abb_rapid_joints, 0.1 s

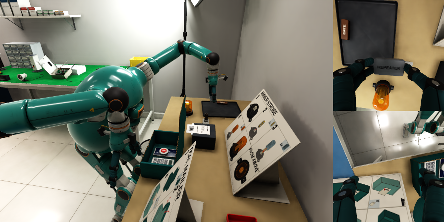R joints 108 125 -63 130 116 -93 -56, 328 -394 165, 0 0 -100, -1 100 0, 126, tips 0 -75 146, 12 74 147, -12 74 147. L joints 139 88 -104 108 -76 82 -30, 511 310 130, 10 5 -99, 25 -97 -2, 63, tips 0 41 145, 12 -39 146, -12 -39 146. Torso joints 363. Base. Camera 622 -780 615, -31 82 -48, 94 35 -2
T_ROB_R: MoveAbsJ [107.6,124.6,-62.9,130.0,116.5,-93.3,-56.4], vmax, fine, tool0;
T_ROB_R: g_MoveTo 126.1;
T_ROB_R: Set_thumb [0.0,-74.9,145.6];
T_ROB_R: Set_index [11.5,73.5,146.6];
T_ROB_R: Set_middle [-11.5,73.7,146.7];
T_ROB_L: MoveAbsJ [139.1,88.2,-103.6,108.0,-76.5,81.8,-30.5], vmax, fine, tool0;
T_ROB_L: g_MoveTo 63.2;
T_ROB_L: Set_thumb [0.0,41.1,145.3];
T_ROB_L: Set_index [11.5,-39.1,146.5];
T_ROB_L: Set_middle [-11.5,-39.3,146.4];
Set_torso [362.8];
Set_base [0.0,0.0,0.0];

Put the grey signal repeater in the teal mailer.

T_ROB_R: MoveAbsJ [107.6,124.6,-62.9,130.0,116.4,-93.2,-56.4], vmax, fine, tool0;
T_ROB_R: Set_index [11.5,73.6,146.6];
T_ROB_R: Set_middle [-11.5,73.6,146.8];
T_ROB_L: MoveAbsJ [140.8,86.8,-102.5,116.1,-75.5,81.4,-21.2], vmax, fine, tool0;
T_ROB_L: g_MoveTo 48.2;
T_ROB_L: Set_thumb [0.0,28.7,143.8];
T_ROB_L: Set_index [11.5,-29.5,145.5];
T_ROB_L: Set_middle [-11.5,-29.7,145.5];
